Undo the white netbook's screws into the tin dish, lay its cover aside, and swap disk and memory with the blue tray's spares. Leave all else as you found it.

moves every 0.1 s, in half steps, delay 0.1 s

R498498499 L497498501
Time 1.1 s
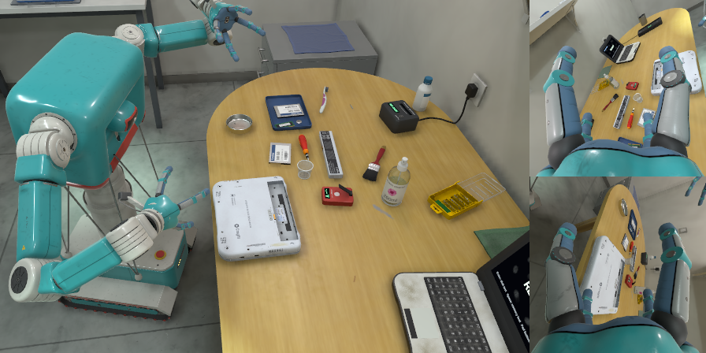C544 R458691429530537588590459487126t500427623i572500623m500572623r428500623e382712385 L493636531558521421422485439126t500573623i573500623m500427623r427500623e468676624

B501500495
B505500482
L499498497 B510500464
R498498499 B514498449
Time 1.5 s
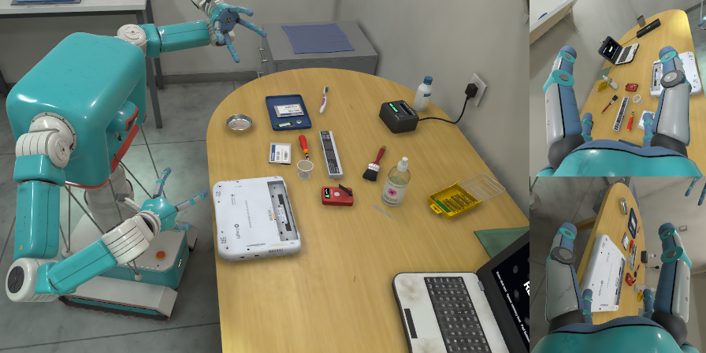C544 R457690426533537587590458484126t500427623i572500623m500572623r428500623e381712385 L494636528555521419420485441126t500573623i573500623m500427623r427500623e471676623

B516497439
R498498499 L501498498 B518495438
B518493445
B516491459
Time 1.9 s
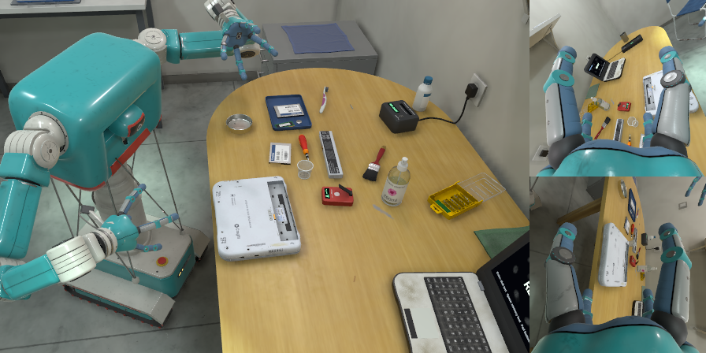C544 R441690411550537578584459466126t500427623i572500623m500572623r428500623e360712386 L499636502537521410410485459126t500573623i573500623m500427623r427500623e495676601

B513489475
R499496502 L498496506 B509487488
R499496502 L498496506 B504486499
hold
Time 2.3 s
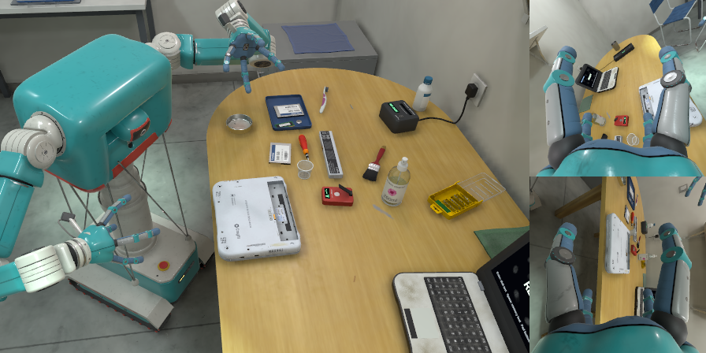C544 R436691404557537574581459458126t500427623i572500623m500572623r428500623e349712388 L502636490529521407407485467126t500573623i573500623m500427623r427500623e508676586

hold
hold
hold
L497496501
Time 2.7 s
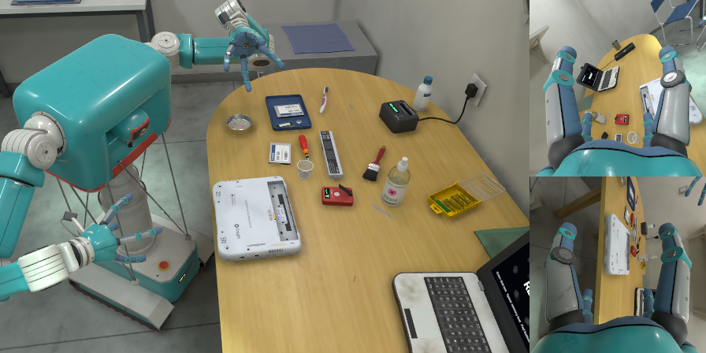C544 R437691405556537574581459459126t500427623i572500623m500572623r428500623e351712387 L502636491530521407407485466126t500573623i573500623m500427623r427500623e508676588

hold
hold
hold
hold
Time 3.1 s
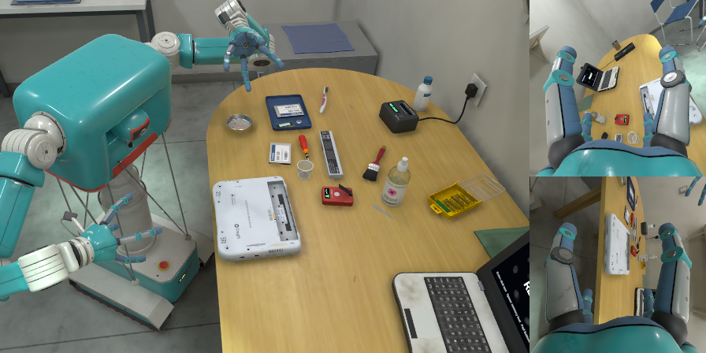C544 R437691405556537574581459459126t500427623i572500623m500572623r428500623e351712387 L502636491530521407407485467126t500573623i573500623m500427623r427500623e508676587

R500494504t500505500i495500500m500495500r505500500 L501502503503500499500t500495500i495500500m500505500r505500500 B500500500
R504492508499500502500t500512500i488500500m500488500r512500500 L507508505508502496500t500488500i488500500m500512500r512500500
R508486514 L512518509513504494500t500488500i488500500m500512500r512500500
R515484518497502503500t500509499i490500499m500490499r510500499 L522528510520504493500t500490500i489500500m500511500r511500500
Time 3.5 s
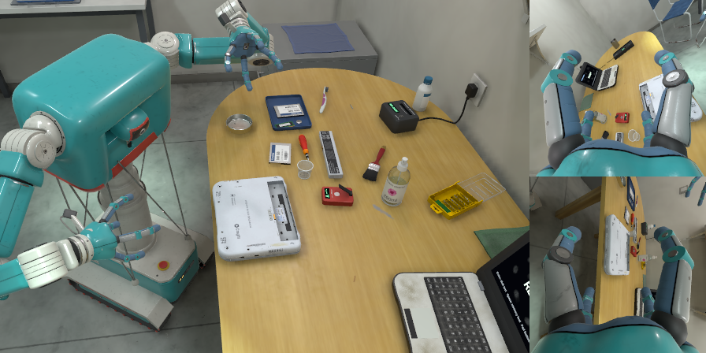C544 R437690406556538574582459459115t500436624i564500624m500564624r436500624e351711387 L502637492529524407406488467116t500564624i564500624m500436624r436500624e507675588

R520478527496502505500t500506500i490500500m500490500r510500500 L530540516528506489500t500494500i489500500m500511500r511500500
R522470534495502507500t500506500i489500500m500489500r511500500 L535546520533508487500t500495500i489500500m500511500r511500500
R528466538497502507500t500506500i488500500m500488500r512500500 L539554521535510487500t500495500i489500500m500511500r511500500
R531464542496502509500t500506500i489500500m500489500r511500500 L540556519537510488500t500494500i489500500m500511500r511500500
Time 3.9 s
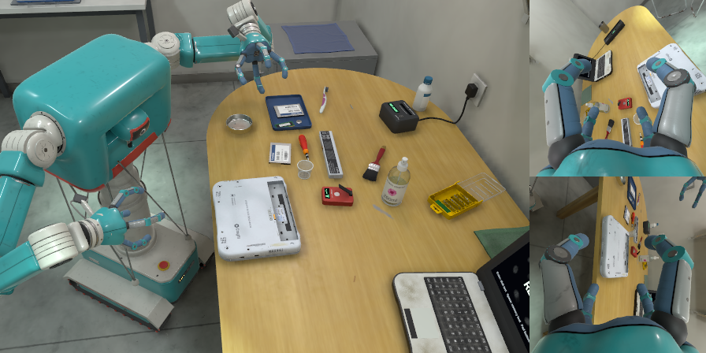C544 R441685412555542572583461459094t500444623i552500623m500552623r448500623e354707385 L510648495528541413404502471094t500555624i552500623m500449623r449500623e507675593

R533462544495502509500t500507500i488500500m500488500r512500500 L540556519537512488500t500493500i489500500m500511500r511500500
R532460546495502509500t500508500i488500500m500488500r512500500 L540554519537514488500t500492500i488500500m500512500r512500500
R532460546495502509500t500509500i488500500m500488500r512500500 L540556519537516488500t500491500i488500500m500512500r512500500
R534460547495504507500t500509500i495500500m500495500r505500500 L540556519536518490500t500491500i495500500m500505500r505500500
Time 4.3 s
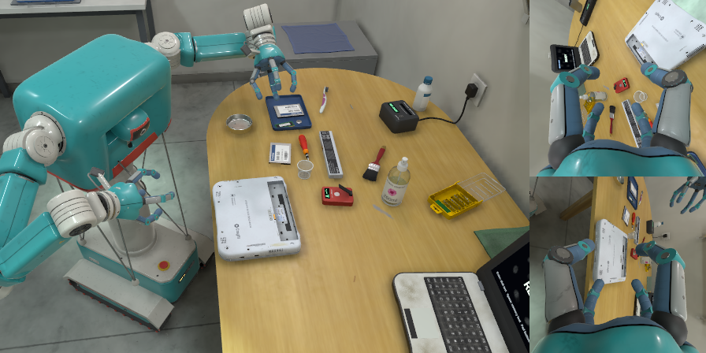C544 R449677421553549569585466459072t500453623i538500623m500538623r462500623e362698381 L519661500524561425403517483072t500547624i539500624m500461624r461500624e506674596

R533462544495504507500t500511500i495500500m500495500r505500500 L540556519536518490500t500489500i495500500m500505500r505500500
R533462544495502509500t500506500i498500500m500498500r502500500 L540554519535518492500t500497499i497500499m500503499r503500499
R533462544495502509500t500509498i483500495m500483495r517500495 L540554519534520494500t500491498i483500495m500517495r517500495
R532460546495504509500t500503500i499500500m500499500r501500500 L540556517534522494500t500496500i498500500m500501500r501500500
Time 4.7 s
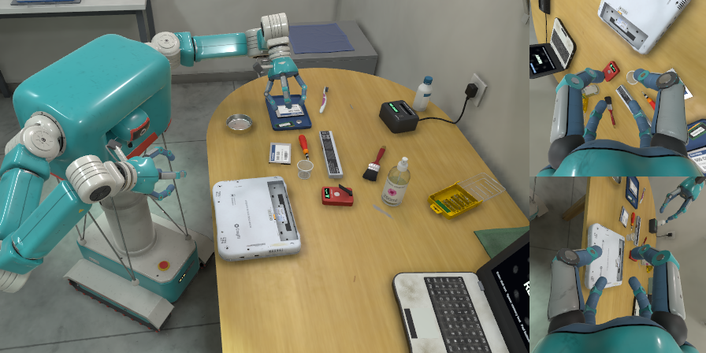C544 R456670431551555566586469459055t500464623i533500623m500533623r467500623e374688379 L527674504519578440403525502057t500538623i532500623m500468623r468500623e507673595

R532460546495504509500t500508498i490500497m500490497r510500497 L540556517534522494500t500496501i502500501m500498501r498500501
R533462544495502507500t500501501i506500502m500506502r494500502 L540556519534522496500t500498501
R533462544495502507500i505500501m500505501r495500501 L540556519535524498500
R532462546495504509500 L540556517534524500500
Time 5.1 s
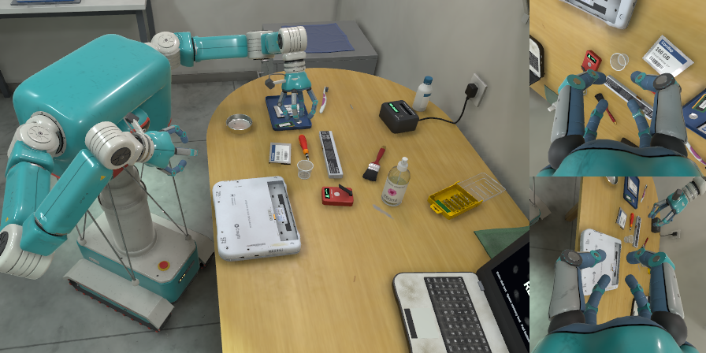C544 R463662441549561562587473458044t500469623i527500622m500527622r473500622e387679381 L536687509513591460406524524050t500532623i531500623m500469623r469500623e507673591

R530462545495504509500 L540556517532524501500
R531462544495504507500 L540556517532526501500
R528464540495502507500 L539554517532526501500
R525468537495502507500 L537552516529524502500
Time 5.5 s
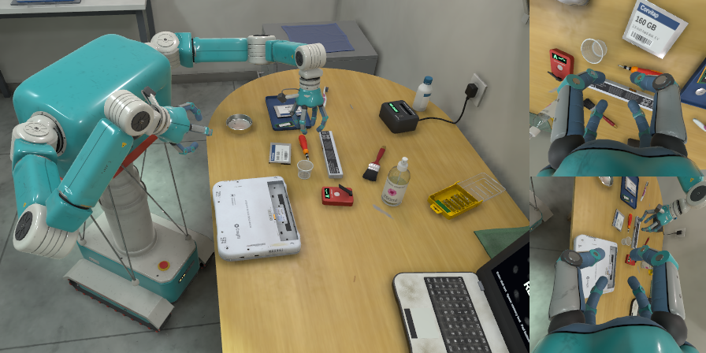C544 R470655450547566558587477457049t500468623i531500623m500531623r469500623e400669385 L545700513505598481412513546050t500532623i531500623m500469623r469500623e508673583

R521474529498502506500 L532544516524520505500
R515480523499502504500 L526534512519516505500
R508486514 L516522508515510501500
R503490510 L507512505508506501500
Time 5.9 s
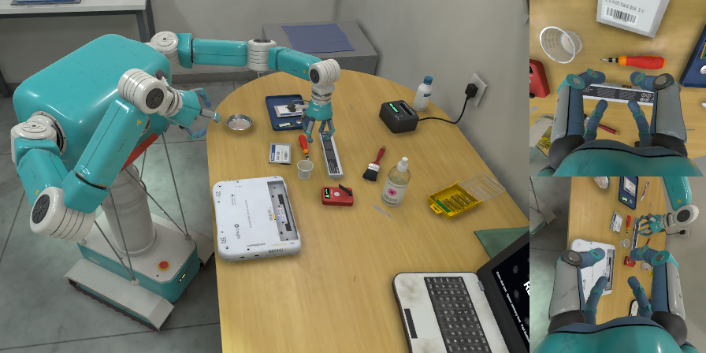C544 R474650456545570556588479456050t500468623i531500623m500531623r469500623e409662391 L552710516500600498420501559050t500532623i531500623m500469623r469500623e508673574

R500494504 L504502501
R499496502 L500498500
hold
hold
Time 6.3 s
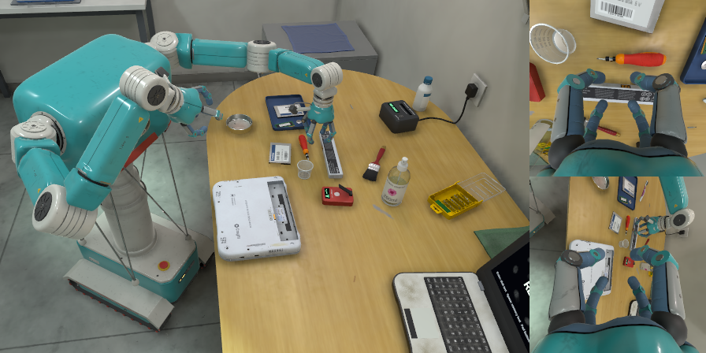C544 R474650457545569556587479456050t500468623i531500623m500531623r469500623e410661392 L553711517499600500421499561050t500532623i531500623m500469623r469500623e508673571

hold
hold
R497496501
R496494500 L497494501
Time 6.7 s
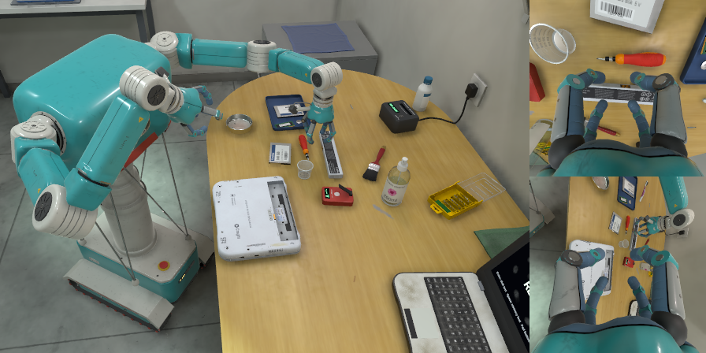C544 R474650457545569556587479456050t500468623i531500623m500531623r469500623e410661392 L553711517499600500421500561050t500532623i531500623m500469623r469500623e508673572

hold
L498496499
hold
hold
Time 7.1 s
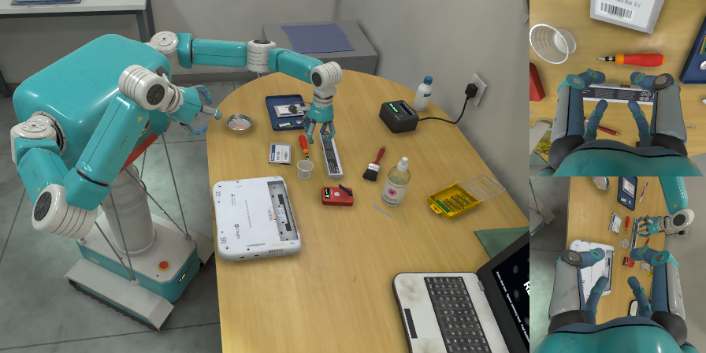C544 R474649457545569556587479456050t500468623i531500623m500531623r469500623e410661392 L552711517499600500421500561050t500532623i531500623m500469623r469500623e508673572

L496500500
L491506501501502498500
L482518502e501508520
L475528504e501514526
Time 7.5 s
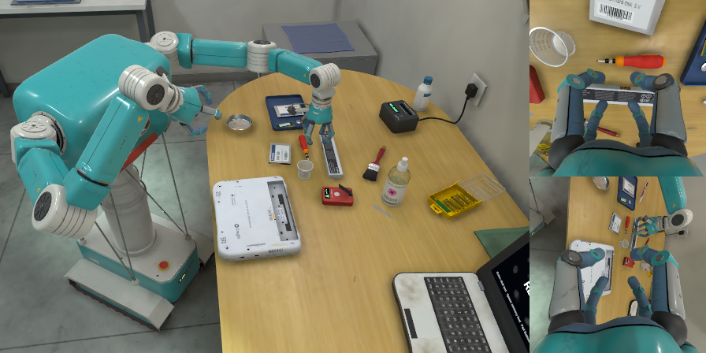C544 R474649457545569556587479456050t500468623i531500623m500531623r469500623e410661392 L551712517500600500421500561050t500532623i531500623m500469623r469500623e508673572

L471536504e501522526
L474540505e502522524
L482540504499502502500
L491534501
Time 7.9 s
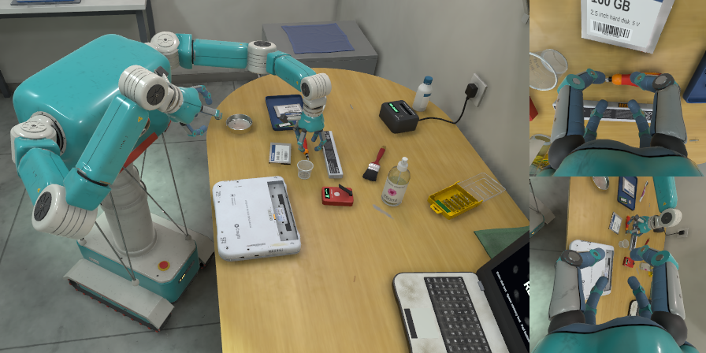C544 R474650457545569556587479456050t500468623i531500623m500531623r469500623e410661391 L546721517500600500421500561050t500532623i531500623m500469623r469500623e508677578

L496530500
L496526500
L497514501
hold
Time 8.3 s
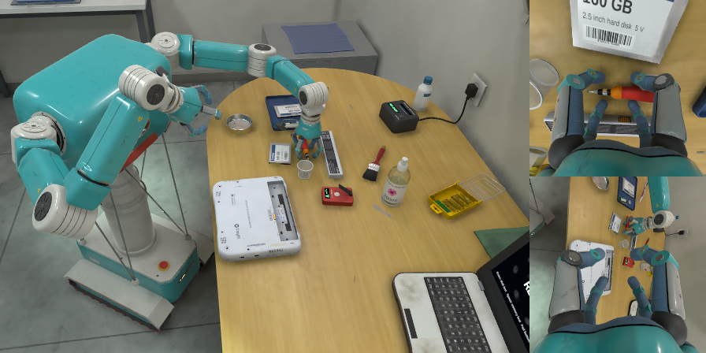C544 R474649457545569556587479456050t500468623i531500623m500531623r469500623e410661392 L545728517499600500422500562050t500532623i531500623m500469623r469500623e508681579

hold
Lt500494500i495500500m500505500r505500500
hold
Lt500494500i494500500m500505500r506500500
